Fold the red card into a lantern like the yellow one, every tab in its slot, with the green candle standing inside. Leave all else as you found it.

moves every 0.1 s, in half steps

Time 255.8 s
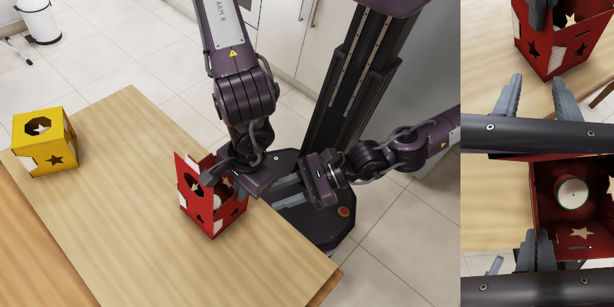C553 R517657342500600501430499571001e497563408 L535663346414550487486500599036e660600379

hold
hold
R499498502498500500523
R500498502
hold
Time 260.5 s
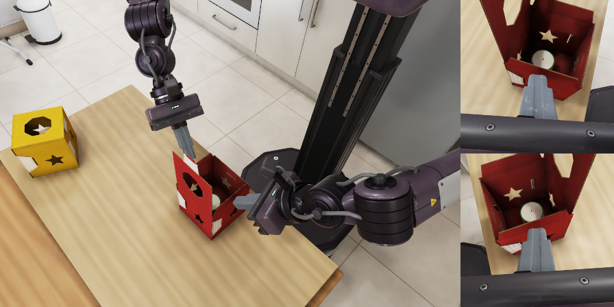C553 R490649361534571438412500452000e468558469 L515649335440571537552500585000e626596336

R507498494 L494500510
R518500479 L481500523
R524502472 L476502528
R523504476e501506469 L477504524
R518508481 L482508521
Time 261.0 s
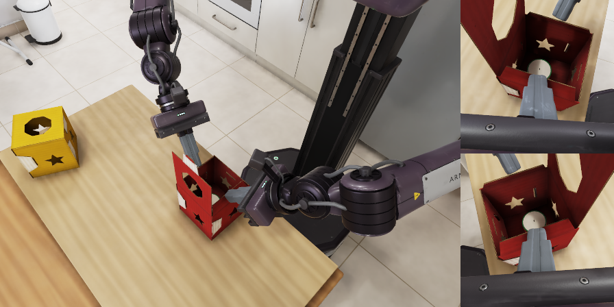C553 R494650356534571438412500452000e468560464 L510650339440571537552500585000e623597337

R515512486 L487512515
R512514491 L493514512
R509516496 L498516509
R504514501 L501514506
L500508502
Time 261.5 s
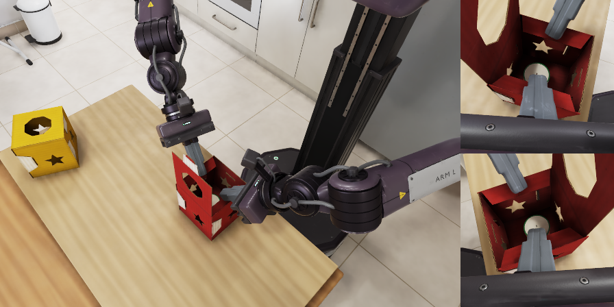C553 R496654354534571438412500452000e469562461 L508654342440571537552500585000e621599339

R494484508 L507486494
R484456520 L519456483
R481448525501506494512 L530432470500504500540
R490464521500516484500 L536422461502510501500
R498482517501524477500 L529420456505514503500e495458454
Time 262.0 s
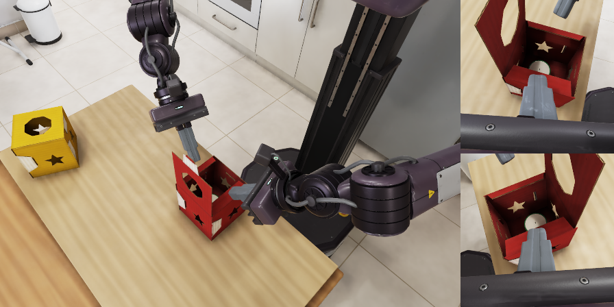C553 R493646358534569436410505457003e468559468 L514641336441570539555500583000e624594334

R499488515500526475500 L510418457505516505500e482442440
R497488513500526473500 L487418460505516503500e464430434
R498488517500524473500 L464422467505516503500e443424439
R498486517500524475500 L448434487505516503500e430432455
R498488517500526475500 L438452516505516503500e424446472
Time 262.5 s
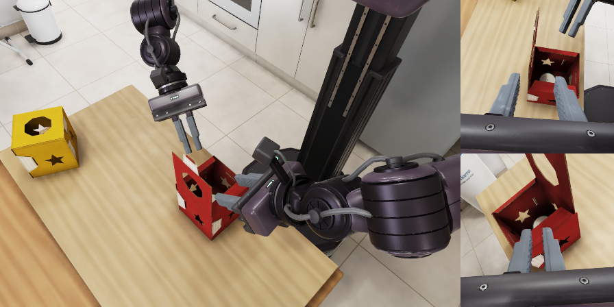C553 R492643362533561428406528480012e469560478 L508621326445566551567498574040e614577319

R500488516500526473500 L449472528503512503500e440466487
R500486516500526475500 L477486518500506502500e468484495
R502486516500526475500
R504486516500526475500
R503486514500524475500
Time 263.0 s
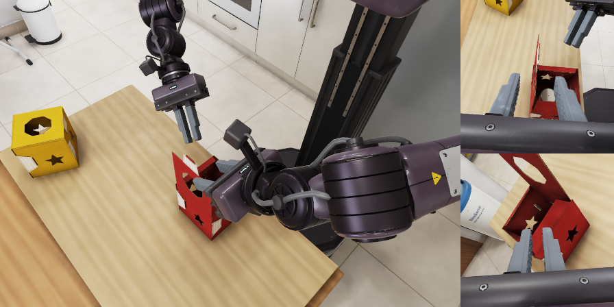C553 R492639366529554421414551504012e472561486 L501617330448565555571498570040e607572317

R503486514500524475500
R503488514502526473500
R507486513500526473500e506496515
R509484512500526475500
R511484510500526475500
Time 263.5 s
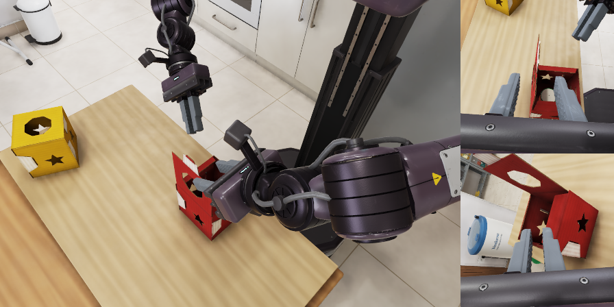C553 R493636370521549415432570523012e474560493 L501617330447565555571498570040e607572317

R514486509500524475500
R514486507500524475500
R513488505500526475500
R515488505500526475500
R517488504500526475500
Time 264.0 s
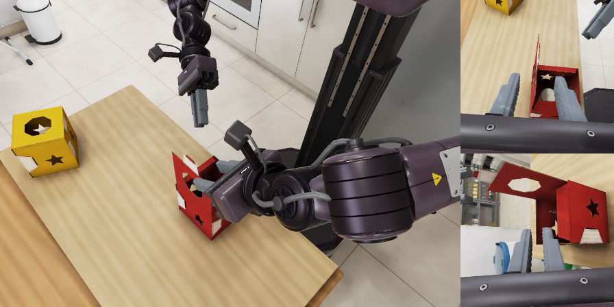C553 R496632371511545411459583537012e476561497 L501617330447565555571498570040e607572317

R517488502500526475500
R519490502500524475500
R521490501500524475500
R519490502502526475500
R519490502502526475500
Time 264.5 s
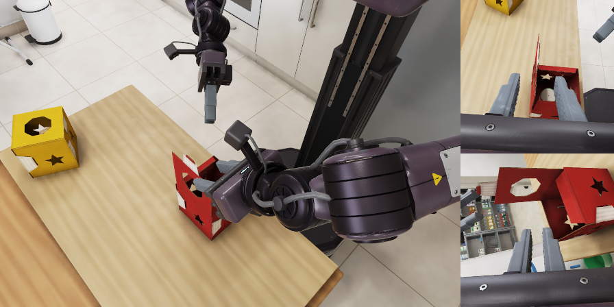C553 R501630372500545411490589545012e478564498 L501617330447565555571498570040e607572317

R519490502500526475500
R518488500500526475500
R518488500500524475500
R517490502500524475500
R519490502500526475500e501516485
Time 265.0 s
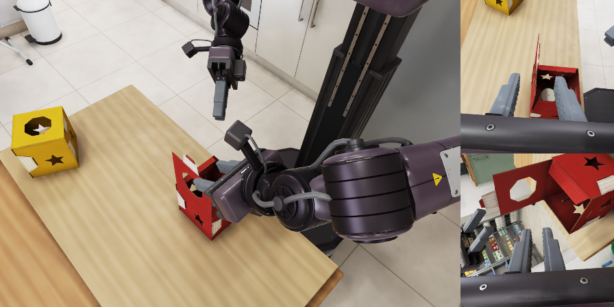C553 R505627372490547412523587544012e479568497 L501617330447565555571498570040e607572317

R521490501500526475500
R515492501500520482500
hold
R502498501500502498500
hold
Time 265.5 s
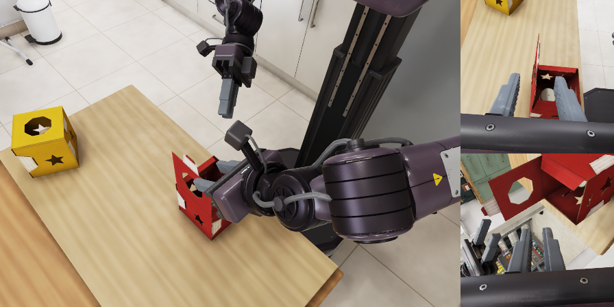C553 R508626372484549414541582539012e480571495 L501617330447565555571498570040e607572317

hold
L489514515e487496499
L475530526e476500503
L470536532e469508509
L472534529
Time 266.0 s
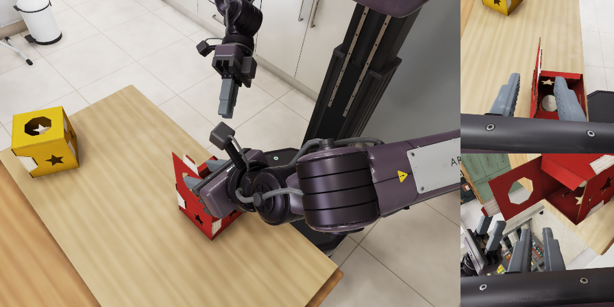C553 R508626372484549414541582539012e480571495 L496624335448565555572498570040e604573318

L483524522
L493510512
L499502506500502502500
L502500501
hold
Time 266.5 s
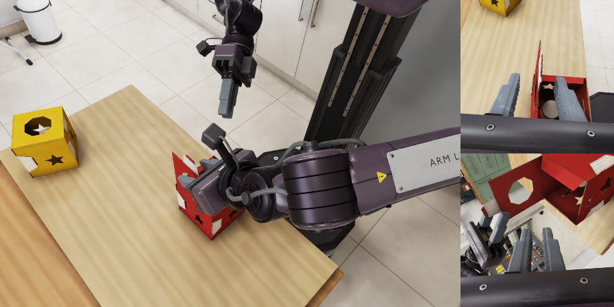C553 R508626372484549414540583539012e480571495 L493626337448564556572499569040e601574320

L502498501500500500460
hold
hold
hold
hold
hold
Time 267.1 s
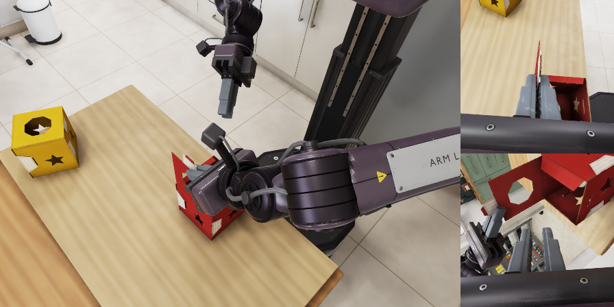C553 R508626372484549414540583539012e480571495 L493626337448564556572498569001e601574320

hold
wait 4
L505498503
hold
hold
hold
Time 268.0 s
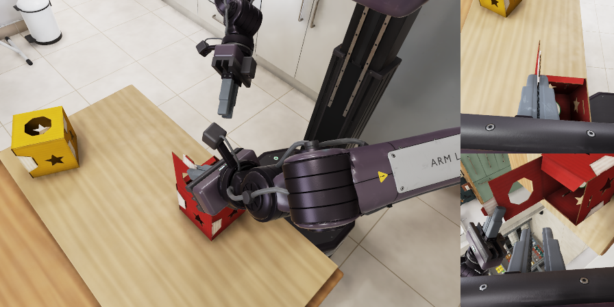C553 R508626372484549414541583539012e480571495 L494626337447564556572499569000e602574320

L513500511488500511500
L523502521476500522500
L531504526473500527500
L529506526475500526500
L526508525475500524500
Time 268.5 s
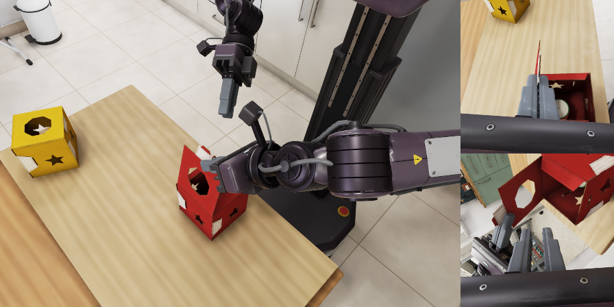C553 R508626372484549414540583539012e480571495 L499627343434562543569528567000e618579321

R500500500 L524510525473500525500
L524514523473500527500
L526516523475500526500
L524518523475502526500
R504498499 L521520522475502524500
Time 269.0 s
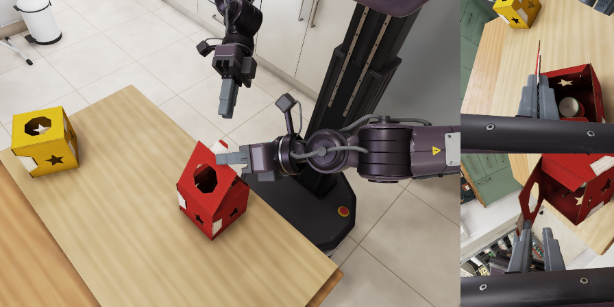C553 R508626371484549414540583539012e480571495 L506631349419552528558560556000e635582325

R511496485 L521522520475500524500
R519494469 L521524520475500526500
R526492461 L519526518475500526500
R526492461 L516524517477500524500
R522494464 L511516510485500514500
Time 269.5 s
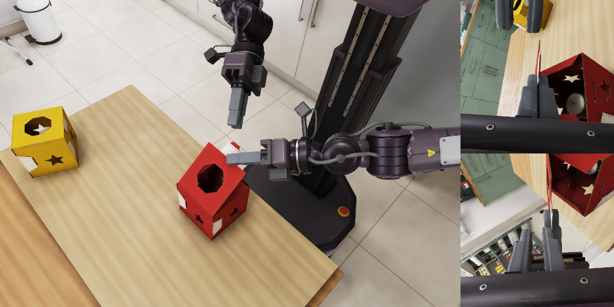C553 R513624362484549414540583539012e480578487 L510638353409537518541582540000e644586332

R519496465e500522457
R504508466500502500500
R491518471
R492514485
R498504499
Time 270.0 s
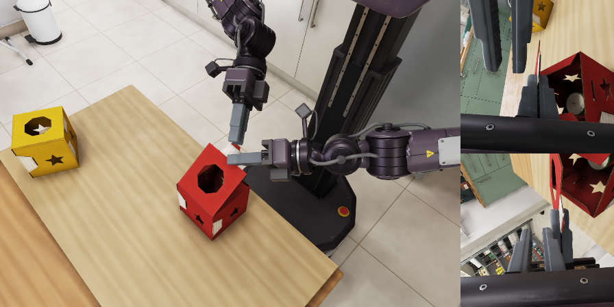C553 R513627355483549414541582539012e481582479 L510638353409536518540583539000e645586332

hold
hold
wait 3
L499500502
R503498503
hold
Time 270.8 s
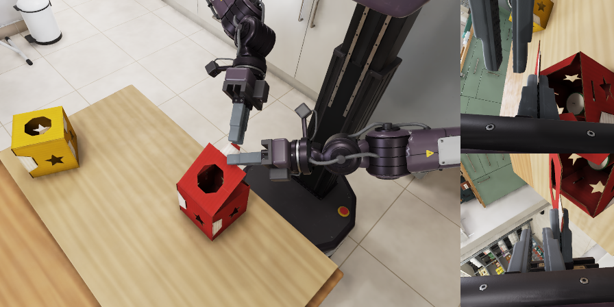C553 R513627355483549414541582539012e481582480 L510638353409536518540583539000e645586332

hold
hold
R503506505
R506512509
R508514508
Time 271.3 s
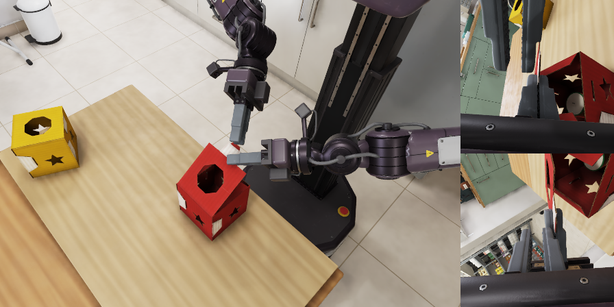C553 R514629356483549414541582539012e481583480 L510638353409536518540583539000e645586332

R508514506
R508512506
R506512509
R508512508
R508512508502498500500
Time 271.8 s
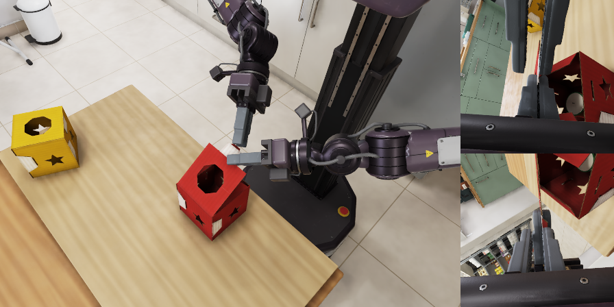C553 R516632358484549414541582539012e483584480 L510638353409536517540583539000e645587332

R503506503 L500498502
R499504502
R498504500
R497504497
R495504495
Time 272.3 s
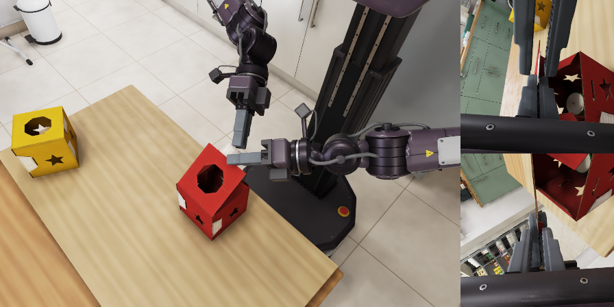C553 R515633357484549414541582540012e483584480 L510638353409536517540583539000e644587332

R495502495
R493498496
R495496495
R495496495
R497494497e494494493
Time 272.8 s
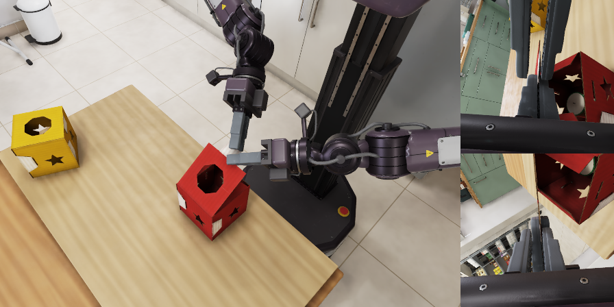C553 R514634356484550415541582540012e483584480 L510638353408536517540583539000e644586332

L501500504500502500500
hold
R506504507
R513508513
R519500520
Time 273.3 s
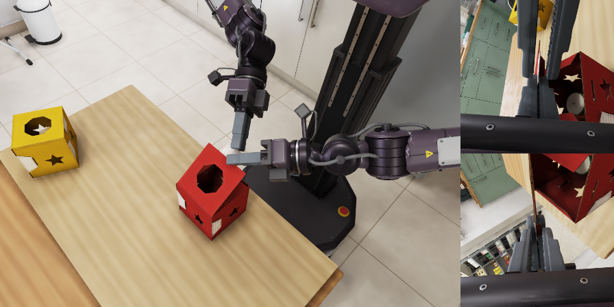C553 R515634357484549414541582540012e483584480 L510638353409536518541583539000e644586332

R520486522
R514488515
L502500501500500500500
hold
hold
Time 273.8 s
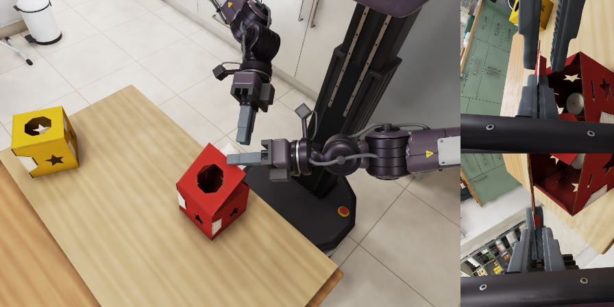C553 R517633360484549414541582540012e483584481 L510638353408536518540583539000e645586332

L500498502
hold
L500498502500500500540
L500498502500500500540
L500498502500500500540
L500498502500500500540
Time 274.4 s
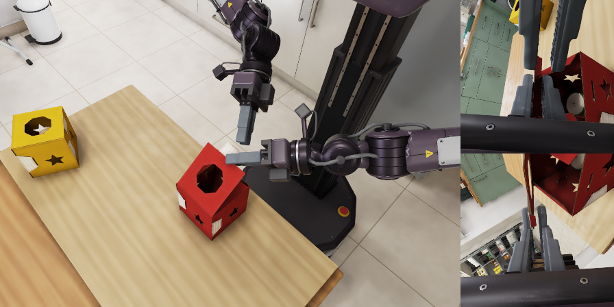C553 R517633360484549414541582540012e483584481 L510638353408536518540583539017e644586332

L500498502500500500540
L502500501500500500532
hold
hold
L500498502
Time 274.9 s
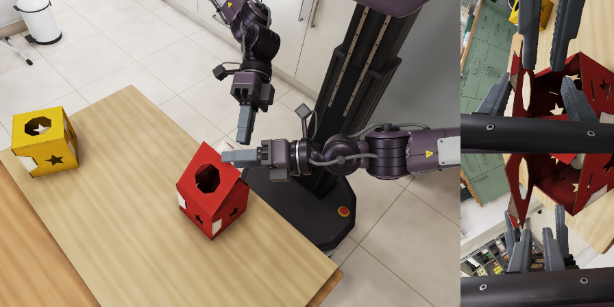C553 R517633360484549414541582540012e483584481 L510638353408536518540583539064e645586332

hold
hold
hold
L493482489
L493466479
L532462478
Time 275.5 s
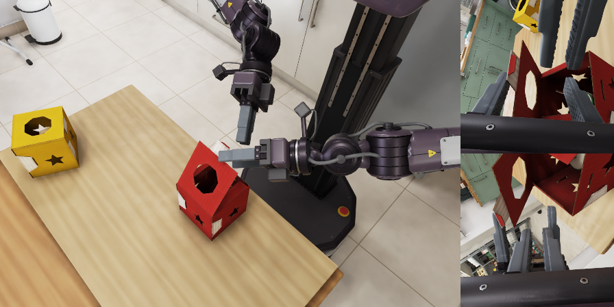C553 R517633360484549414541582540012e483584481 L509635350408536518540583539064e644585331

R502498501500500500524 L568464482501502498460
R508496506 L546470479510502489460
R513494511499500502500 L504478474520500479460
R509494512 L479484470525500474500
R507494511496502501500 L474486469525500474500
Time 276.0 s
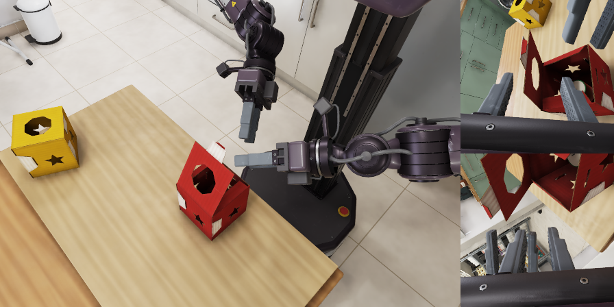C553 R519632361484549414540583539032e484585482 L516628343414545523551571549048e648576326

R509496512497502503500 L477484470525500474460
R514496515 L481482472525500474466
R512498516499500502500 L482482473525502474500e441494475
R508502515497500503500 L480484474525502474500e433492475
R503506514 L474490477525500474500
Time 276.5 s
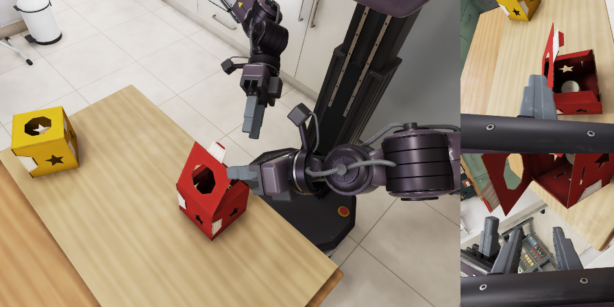C553 R521631364482546413538585537036e486586483 L509624335427558536565543562000e634575320

R501510514499500502500e499498502 L472496486525500474500
R499510515497500503500e498496500 L474508502525500474500
R499510513e501498504 L477520518525502474500
R501510512499500502500 L479524525525502474500
R499510513499500502500 L485524526521500475500
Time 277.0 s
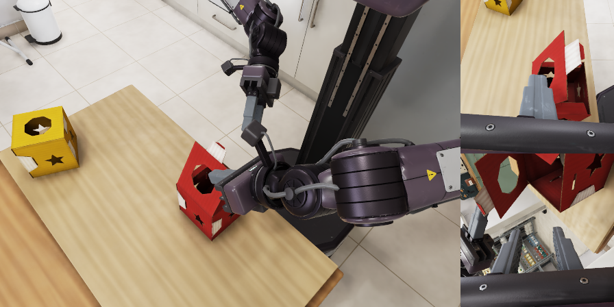C553 R521634367481544412537586535036e486586485 L502627336443564552572509568000e614575318

R501510512497500503500 L510528533513500485500
R501510512 L532534540
R503510512499500502500 L542536538
R503510512499500502500 L533536529
R501510512497500503500 L526540525
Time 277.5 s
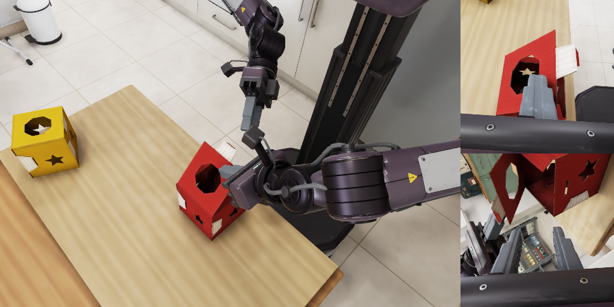C553 R521637370480542411535587534036e487587487 L508636345447564555573500569000e617579320

R498510511 L520544522
R497506507 L516544517
L513542511
R502500501 L508536506
R501500496 L505530505
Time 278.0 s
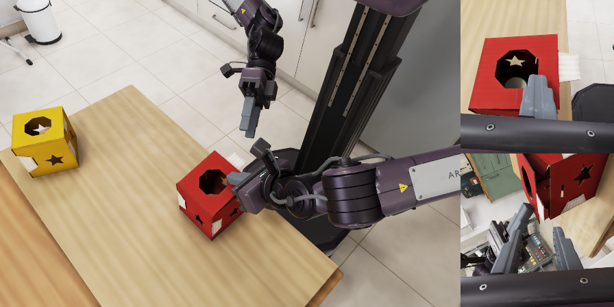C553 R520639372480541411534588533036e488587487 L512648348447564556573500569000e620583323

R494508475 L503524503
R487516452 L502518501
R485522442e498516455 L502510500
R485520446e498512455
R490512467
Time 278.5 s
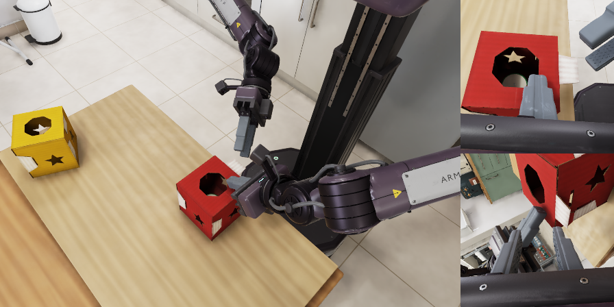C553 R517644360480541411534588533036e488590478 L512651348447564556573501568000e619584324

hold
hold
hold
R500522502
R498542500
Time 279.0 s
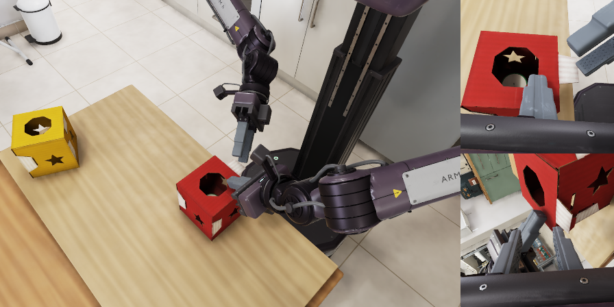C553 R517646358480541411534588533036e488591477 L512651348447564556573501568000e619584324

R498538499
R498526499
R497520497
R493514496
R492506494
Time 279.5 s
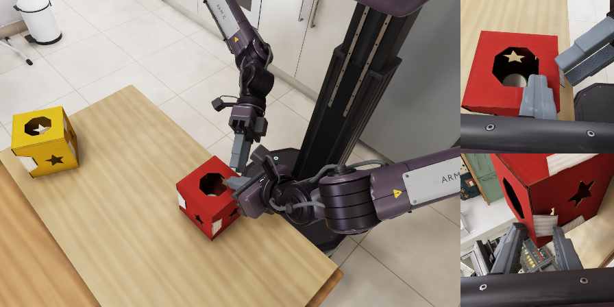C553 R515654357480541411534588533036e491593476 L512651348447564556573501568000e619584324

R490502492
R492498494
R495496495
R497488497e488492494
R498482499
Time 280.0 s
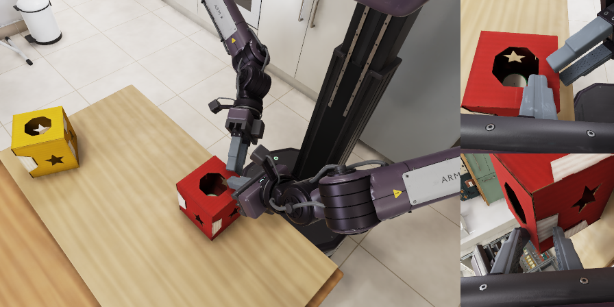C553 R514653356480541411534588533036e489593475 L512651348447564556573501568000e619584324

hold
R499494502502500500500
R513490522510500489500
R526482541520500479500
R516464543525500474500
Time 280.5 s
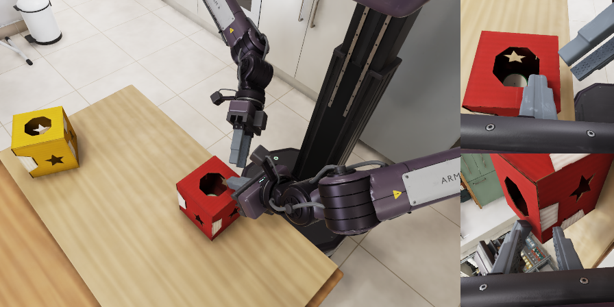C553 R516650360484550415541582540036e487589479 L512651348447564556573501568000e619584324

R496450536523500476500
R490464521515498486500
hold
hold
hold
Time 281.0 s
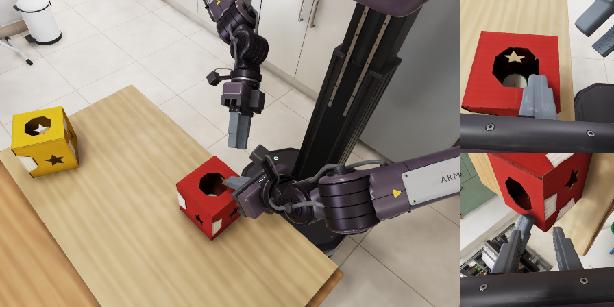C553 R515643365491561421550572549036e482581484 L512651348447564556573501568000e619584324

hold
hold
R490494529500500500540 L508468500500500498540
R480488556500500500540 L518436496500500498540
R478484567498500500540 L537432483498500500540
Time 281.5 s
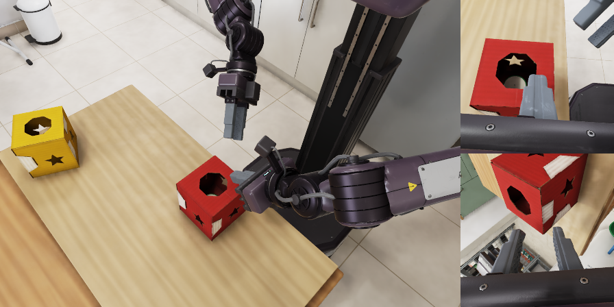C553 R512642372491561421550572549036e481578490 L514643347447564556573501569000e622582322

R478484567498500500540 L563454471500500500540
R478484565500500500537 L576466464500500500540
R477486561 L577472462500500500540
R477486561 L575474462502500500540
R478486563 L575474462502500500535
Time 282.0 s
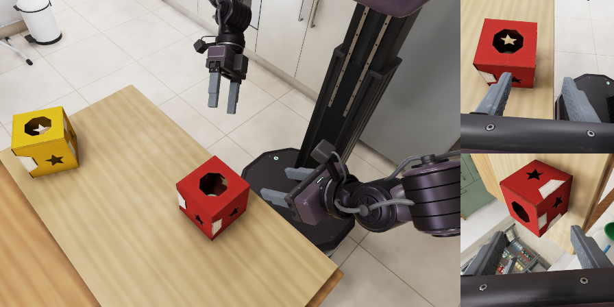C553 R506637389491560421550572549080e482563505 L535634337447564555572500569066e639573320

R478486565 L575472462
R479488560 L570476467
R488492538 L543486480
L515494492
hold
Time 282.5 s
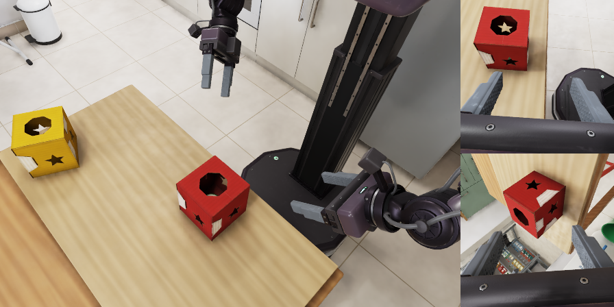C553 R503635399491560421550572549080e484551513 L546630331447564555572500569080e650564320

hold
L501500504
hold
hold
R503500503
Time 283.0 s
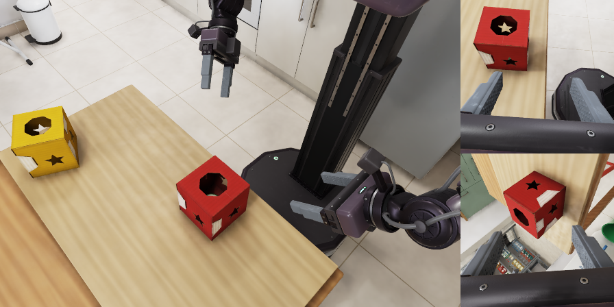C553 R503635399491560421550572549080e484551513 L546630331447564555572500569080e650564320

hold
hold
hold
hold
hold
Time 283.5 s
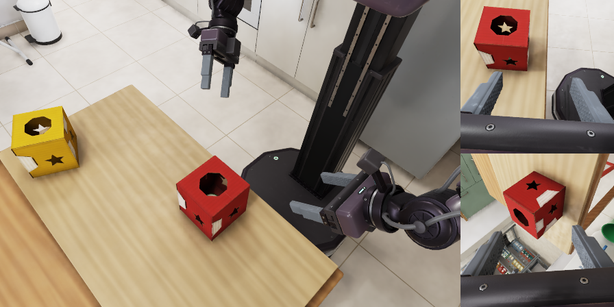C553 R503635399491560421550572549080e484551513 L546630331447564555572500569080e650564320

hold
hold
R500498502
